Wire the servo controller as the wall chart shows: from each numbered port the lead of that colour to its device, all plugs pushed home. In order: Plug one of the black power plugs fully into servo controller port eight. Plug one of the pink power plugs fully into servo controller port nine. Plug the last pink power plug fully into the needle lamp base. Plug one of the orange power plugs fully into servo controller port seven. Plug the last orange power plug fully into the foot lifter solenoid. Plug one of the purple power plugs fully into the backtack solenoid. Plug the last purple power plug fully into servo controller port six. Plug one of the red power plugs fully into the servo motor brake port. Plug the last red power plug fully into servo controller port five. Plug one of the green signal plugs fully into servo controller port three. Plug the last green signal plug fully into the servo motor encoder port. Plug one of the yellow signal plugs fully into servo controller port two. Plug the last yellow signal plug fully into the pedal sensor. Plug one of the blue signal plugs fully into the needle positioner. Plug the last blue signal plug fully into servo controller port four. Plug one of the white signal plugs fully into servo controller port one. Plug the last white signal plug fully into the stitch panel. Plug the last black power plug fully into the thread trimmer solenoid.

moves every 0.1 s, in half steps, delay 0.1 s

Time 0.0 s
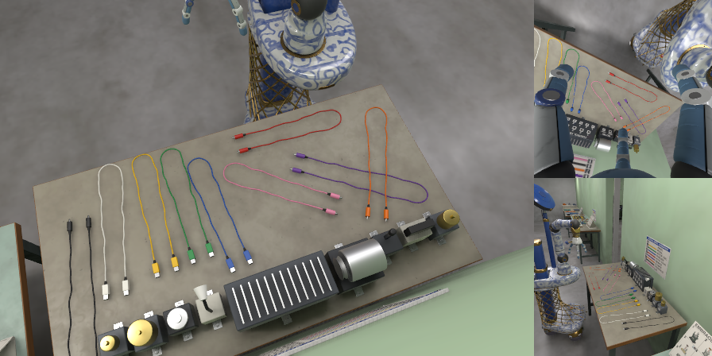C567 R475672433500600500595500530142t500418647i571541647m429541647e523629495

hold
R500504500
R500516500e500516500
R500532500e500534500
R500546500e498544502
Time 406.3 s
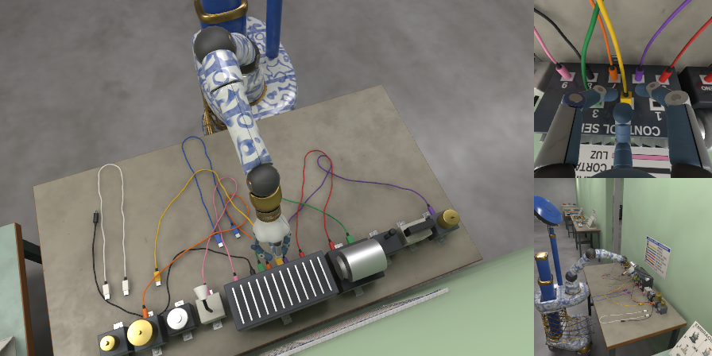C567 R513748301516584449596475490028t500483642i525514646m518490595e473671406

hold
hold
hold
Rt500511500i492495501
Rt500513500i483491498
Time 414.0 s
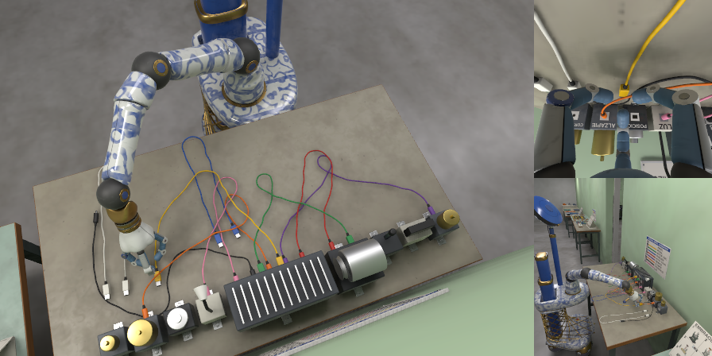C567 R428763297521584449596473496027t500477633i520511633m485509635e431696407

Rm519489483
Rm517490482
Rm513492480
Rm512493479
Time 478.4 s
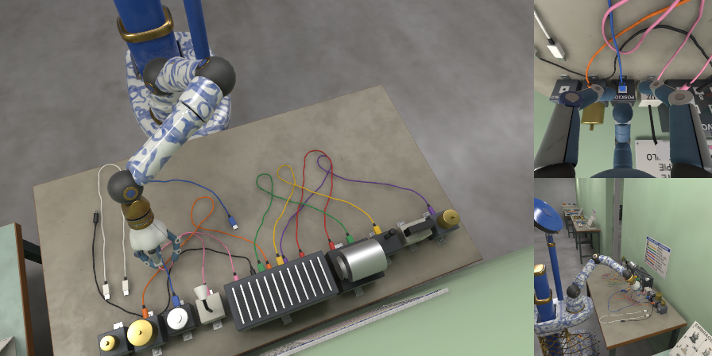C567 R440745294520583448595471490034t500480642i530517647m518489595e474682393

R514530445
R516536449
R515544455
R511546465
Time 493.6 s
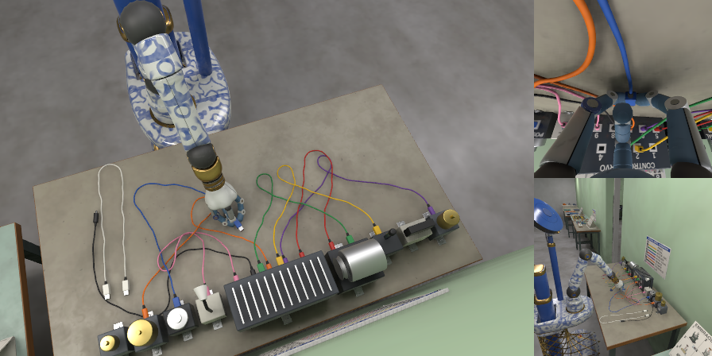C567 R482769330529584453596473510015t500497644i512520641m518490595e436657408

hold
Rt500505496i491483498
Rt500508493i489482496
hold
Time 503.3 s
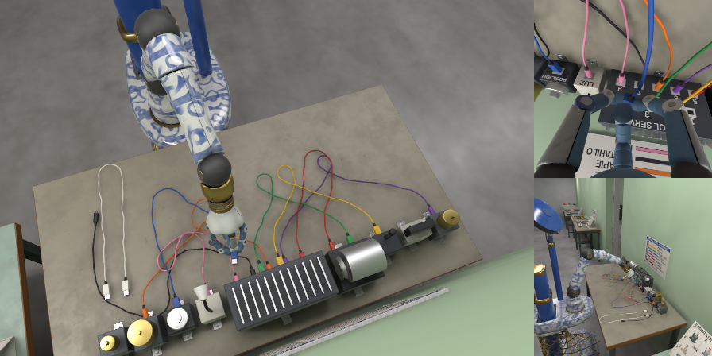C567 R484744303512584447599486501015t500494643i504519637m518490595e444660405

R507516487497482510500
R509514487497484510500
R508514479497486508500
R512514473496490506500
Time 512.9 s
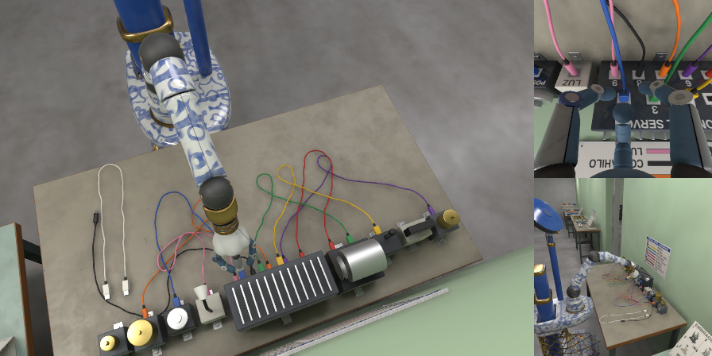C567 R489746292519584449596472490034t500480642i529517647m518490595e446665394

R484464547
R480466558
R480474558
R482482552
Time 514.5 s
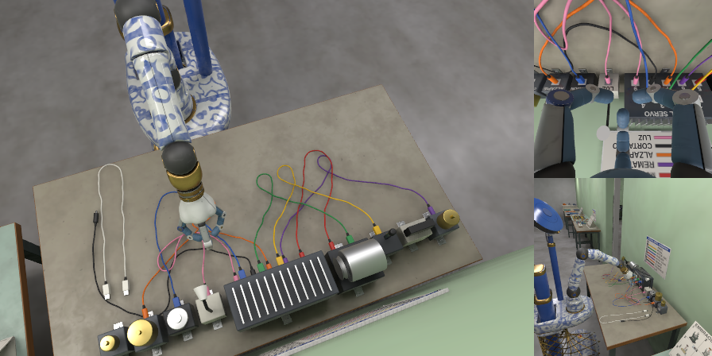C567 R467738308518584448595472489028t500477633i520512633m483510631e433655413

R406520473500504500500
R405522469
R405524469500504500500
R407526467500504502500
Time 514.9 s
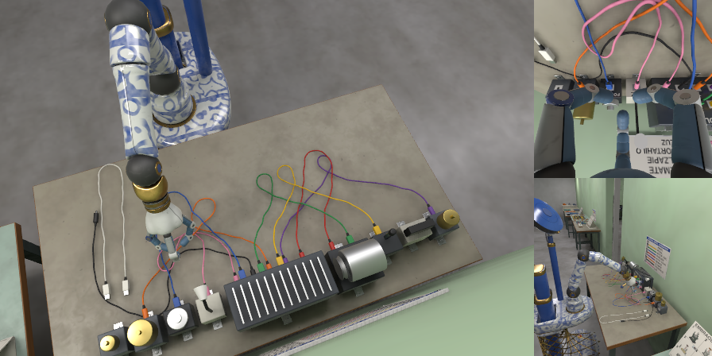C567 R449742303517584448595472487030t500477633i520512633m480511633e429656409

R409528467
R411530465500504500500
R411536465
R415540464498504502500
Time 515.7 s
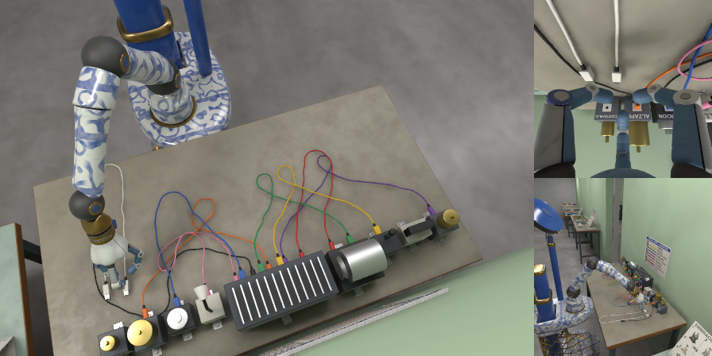C567 R413758288514584448595473483030t500477633i520512633m480511633e416665391

R493518492
hold
R500500500
hold
Rm510494503
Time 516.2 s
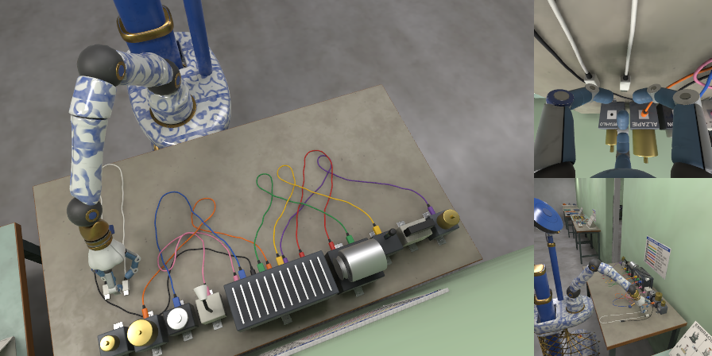C567 R410763285514584447595473482030t500477633i520512633m480511633e413668387

Rm511494503
Rm519489485
Rm519489483
Rm517490482
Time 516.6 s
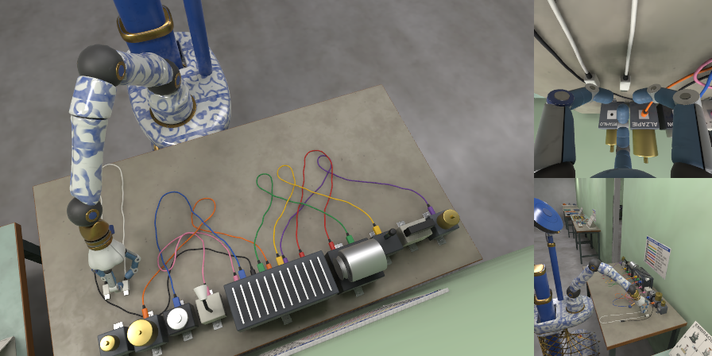C567 R410763285514584447595473482021t500477633i520512633m492504632e413668387

Rm514492480
R500500500m512493479
Rm510495481
Rm506497489
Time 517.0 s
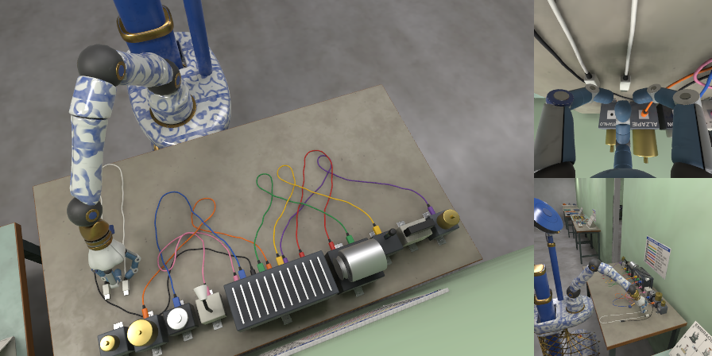C567 R410763285514584447595473482024t500477633i520512633m512493606e413668387

hold
hold
R504506494
R505514490
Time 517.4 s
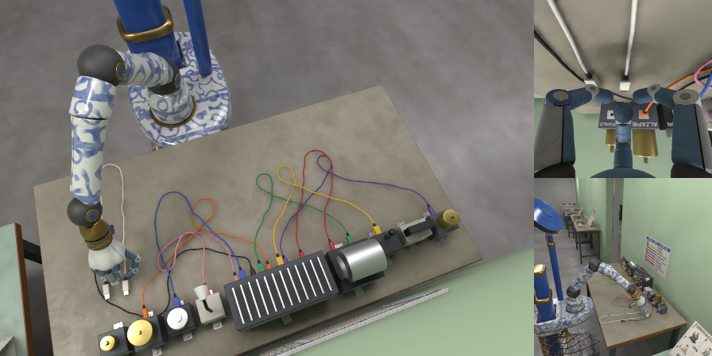C567 R410763285514584447595473482029t500477633i520512633m518490596e413668387

R505522490
R503526492
R502526496
R500520498
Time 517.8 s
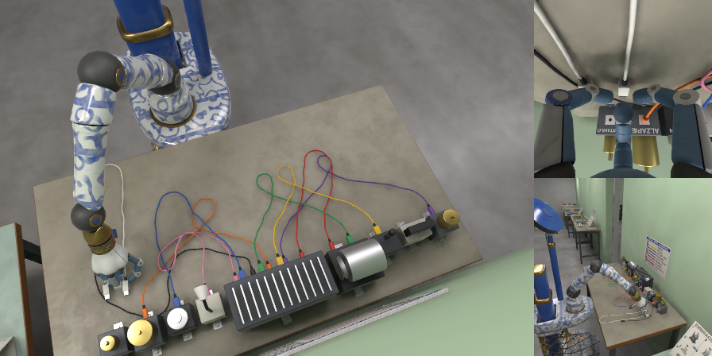C567 R411767283514584448595473482029t500477633i520512633m518490596e413670384

R498510502
hold
R500500500
hold
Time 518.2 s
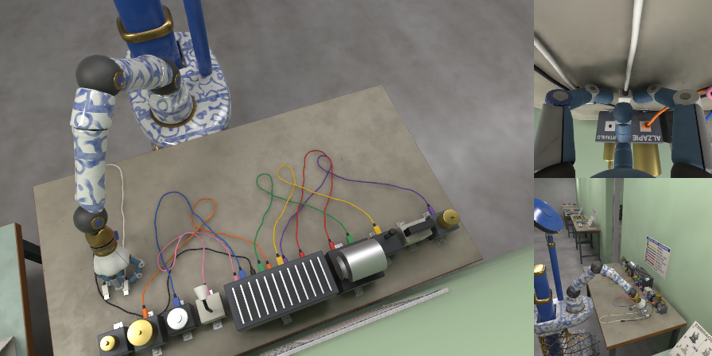C567 R410770283514584447595473482029t500477632i520512633m518490596e412671383

hold
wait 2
Rt500509506i489493503
Rt500514508i488493502
Rt500516506i487492500
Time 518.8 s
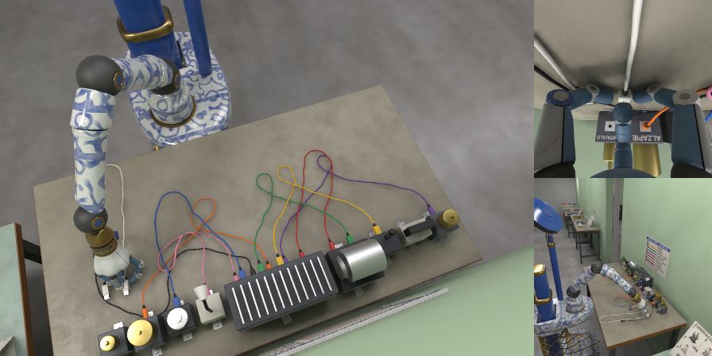C567 R410770283514584447595473482026t500479634i518511634m518490596e412671383

Rt500518502i485491494
Rt500521498i484487491
Rt500525491
Rt500529482
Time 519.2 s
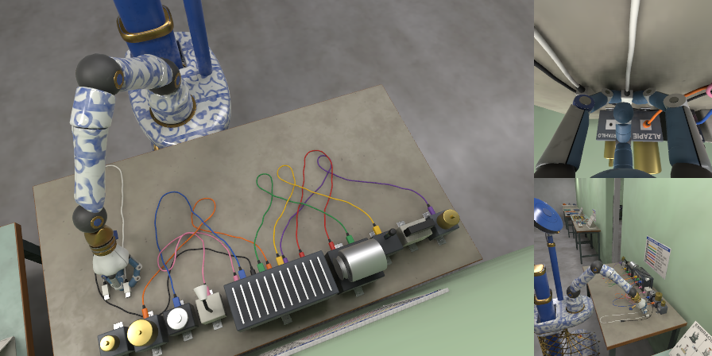C567 R410769283514584447595473482016t500492643i514514640m518490596e412671383

Rt500521486
Rt500510492
Rt500499497
hold
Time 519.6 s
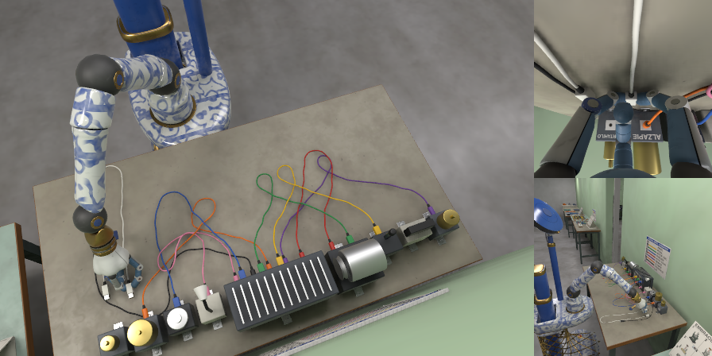C567 R410770283514584447595473482015t500499644i514520641m518490596e412671383

hold
R498494504
R497482508
R494470523t500507495
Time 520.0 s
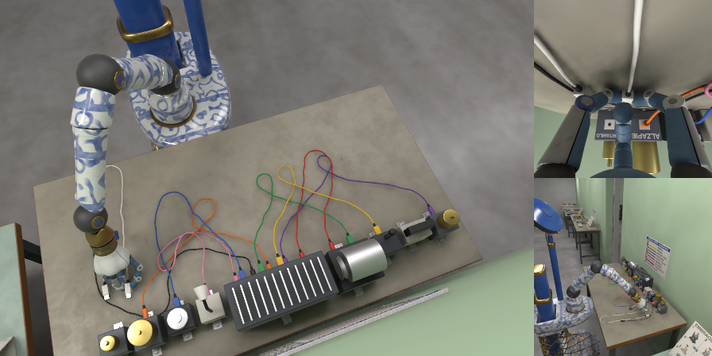C567 R411769283514584447595473482016t500491645i511515641m518490596e412671383

R490460533t500510493
R494440529t500512492
R501424518t500515490
R518414523t500518489
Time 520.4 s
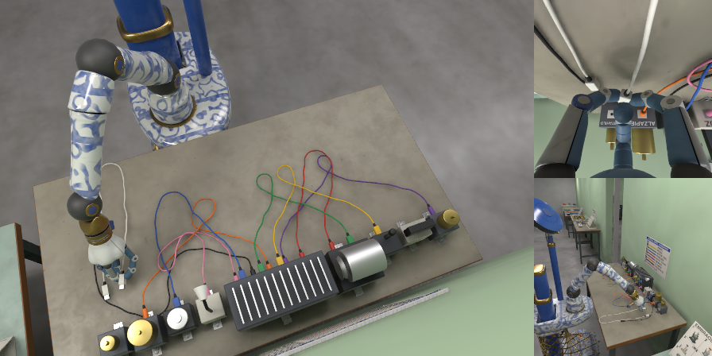C567 R409760289514584447595473482016t500489645i509514640m518490596e413665391

R535418535500498500500t500520487
R558440550
R580466554502498500500
R594482551502496500500
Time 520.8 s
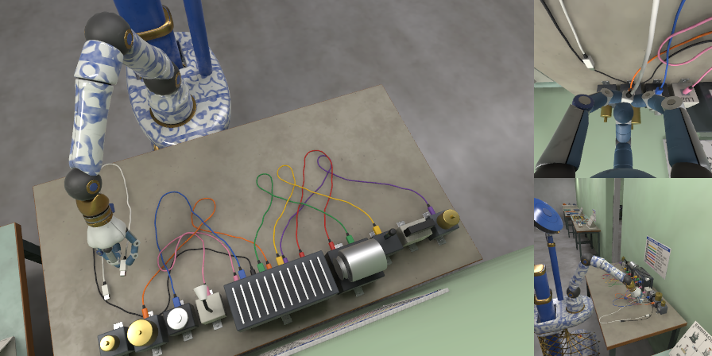C567 R416744296514583447595473483016t500492643i509516640m518490596e419658403

R600488545
R601490541500496500500
R601490539500494500500
R601492539
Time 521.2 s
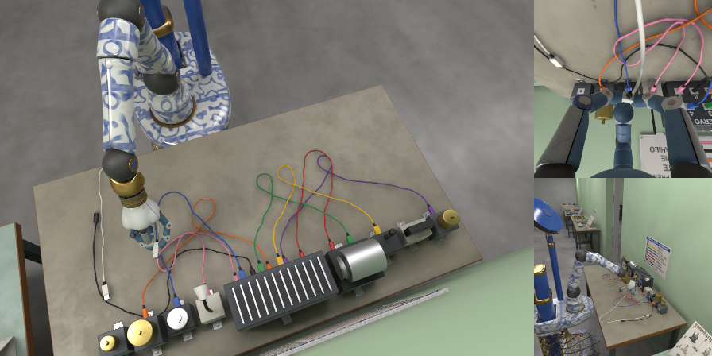C567 R437741306515584447595473485016t500492643i509517640m518490596e425655413

R603494538502496498500
R601494539
R601494537
R603496538500498500500
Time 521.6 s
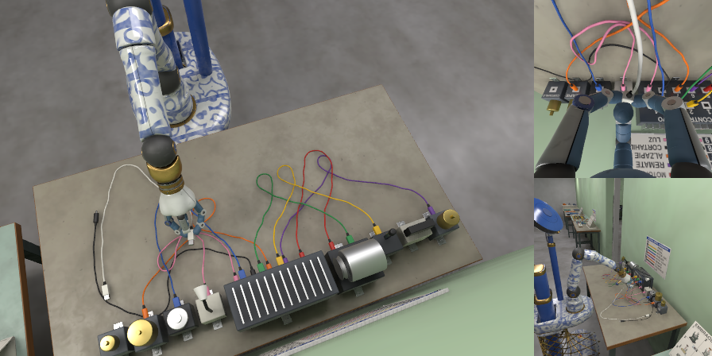C567 R459739314517584448595473488016t500492643i509517640m518490596e429653419

R603498538502496500500
R601500539
R601500539500498498500
R603500538
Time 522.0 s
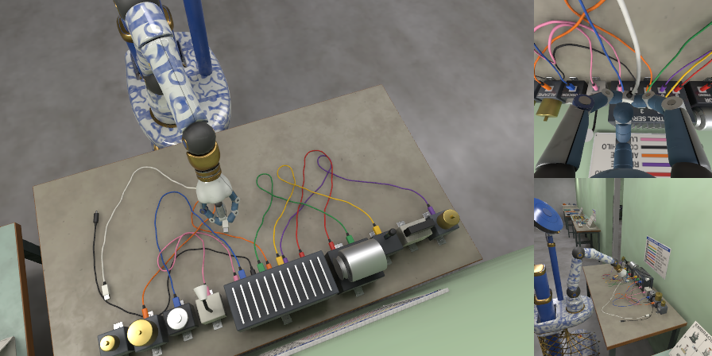C567 R481739323517584449596473489016t500492643i509517640m518490596e433654420

R603502536
R605502532
R604502528
R605506514500498498500
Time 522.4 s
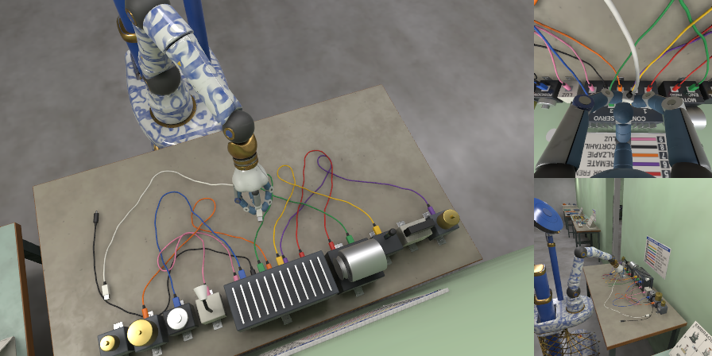C567 R503739330518584449596473490016t500492643i509517640m518490596e439655417

R598508493
R557512452
R514512423
R489508431
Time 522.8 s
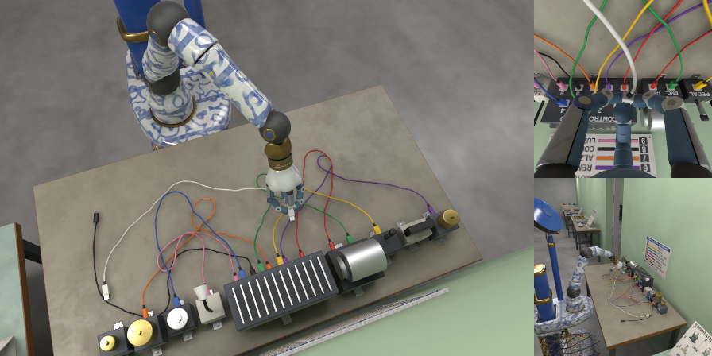C567 R522741329518584449596473490016t500492643i509517640m518490596e450660409

R485502459
R491498483
R495500492500500500500
hold
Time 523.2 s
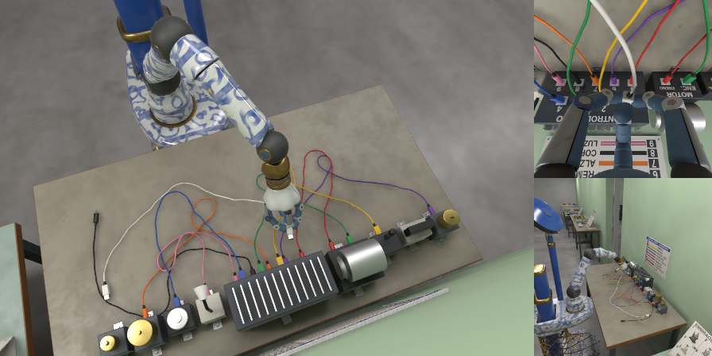C567 R520742319519584449596473490016t500492643i509517640m518490596e451663403

hold
hold
R503506492497488508500
R509516481493476515500
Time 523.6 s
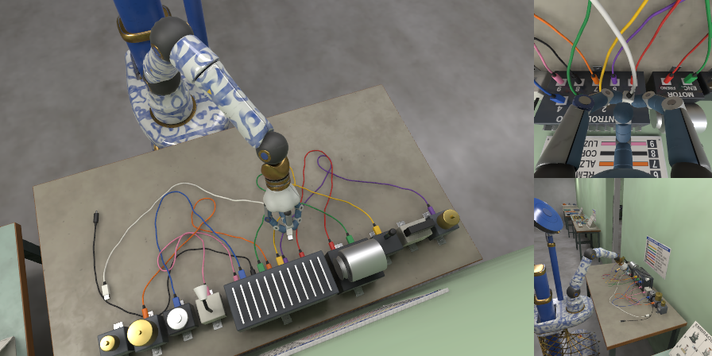C567 R520742318519584449596473491016t500492643i509517640m518490596e451663403

R512524475493472517500
R512524473493476515500
R512520469495484508500
R512514467496490504500
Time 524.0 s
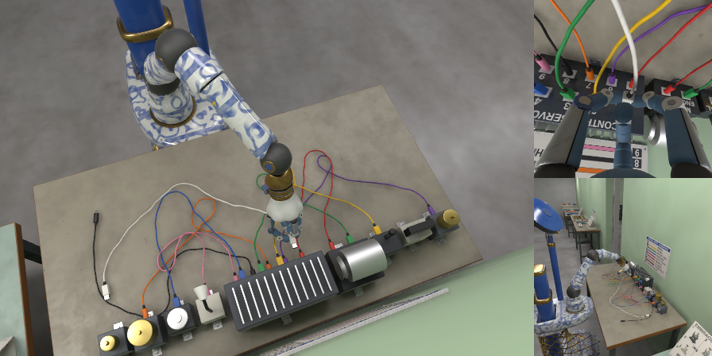C567 R522747313519584449598484510016t500492643i509517640m518490596e454666398

R510508469
R508504477
R507500485
R503498492
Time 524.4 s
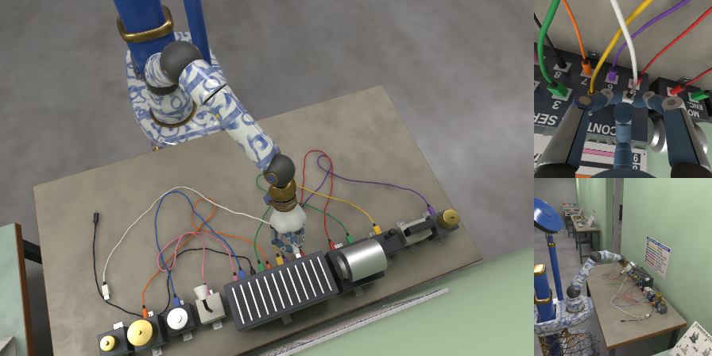C567 R524749307519583448598486513016t500492643i509517640m518490596e456670393

hold
hold
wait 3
R502498500
R504498498
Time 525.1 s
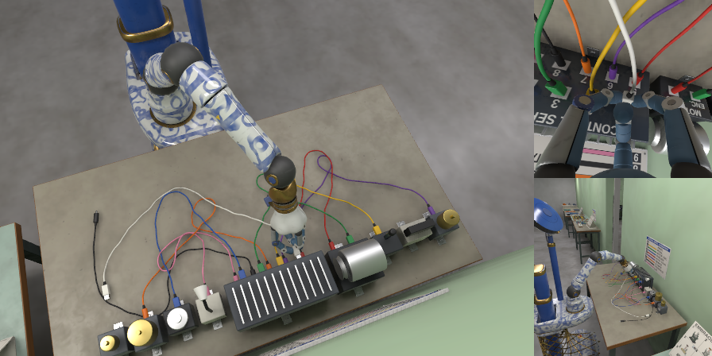C567 R525749306519583448598485513016t500492643i509517640m518490596e456671392

R504500496
R504500494
R503500492
R503498492
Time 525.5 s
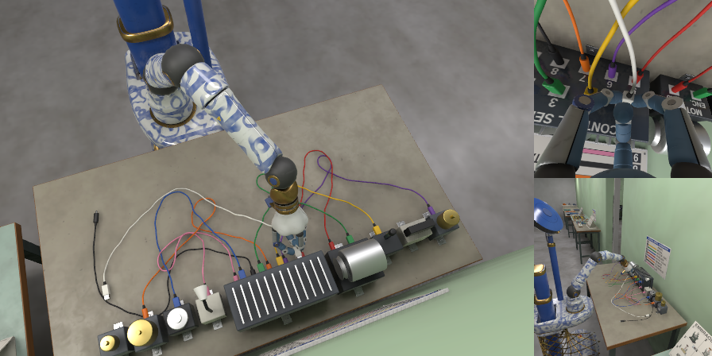C567 R525749305519583448598486513016t500492643i509517640m518490596e457671391

R503498488
R505500484
hold
hold
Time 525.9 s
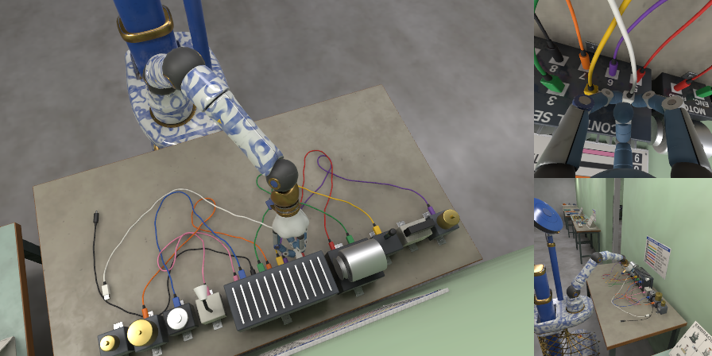C567 R526749304519584448598486513016t500492642i509517640m518490596e457673390

hold
Rt500498500i496491495
Rt500481500i516505500
Rt500481500i523501503
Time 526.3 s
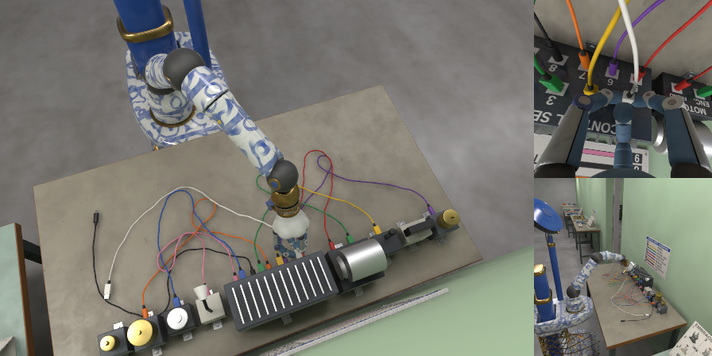C567 R526749303519583448598486513016t500492642i509517640m518490596e457673390

Rt500482499i527503505
Rt500483498i510503504
Rt500490497i496502502
Rt500500495i491501500
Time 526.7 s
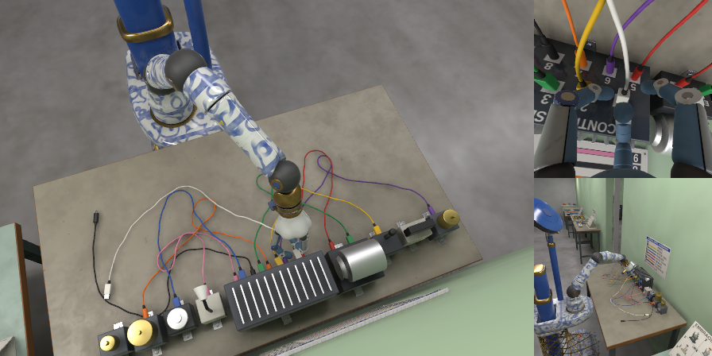C567 R527749303520583448598485513040t500476639i534518643m518490596e458673390

Rt500511495i492499499
Rt500509497
Rt500505498
Rt500503498i499500500
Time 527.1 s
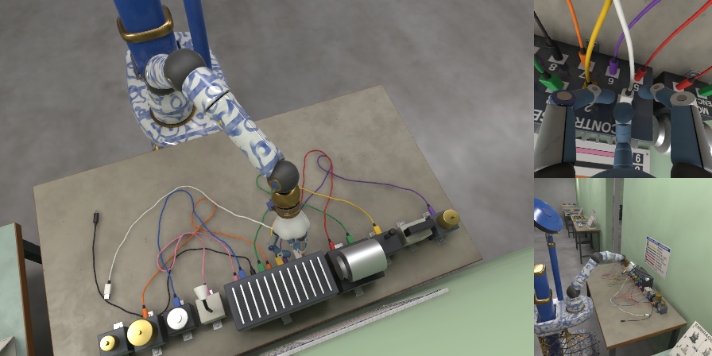C567 R526748303519583448598486513033t500479634i525519643m518490596e458673390

Rt500503497
Rt500504497
Rt500504497
R498500504502506496500t500504497
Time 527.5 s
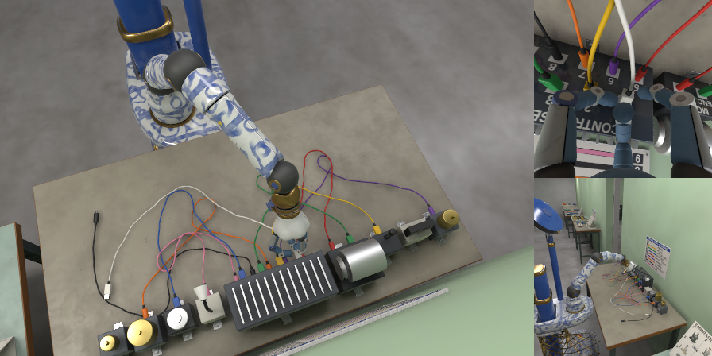C567 R526749303519583448598486513028t500484630i524519643m518490596e458673390

R497498508503514492500i500499501
R497496510505518490500i501497502
R497498510505518490500t500501499
R493498513505520490500i500497502
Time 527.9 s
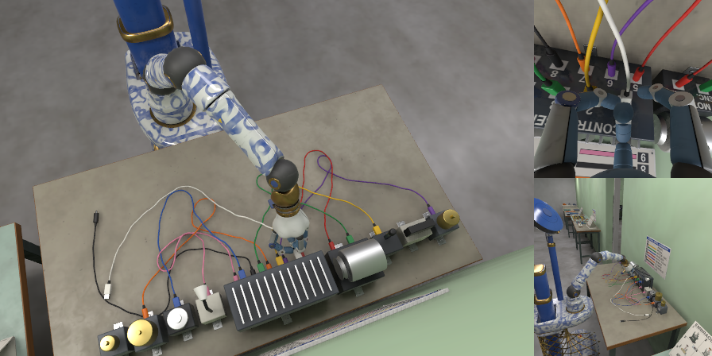C567 R526748304519584448598481505026t500488628i524518644m518490596e458672391

R493498517507522487500
R495498512505514492500
R498500504502506496500
hold
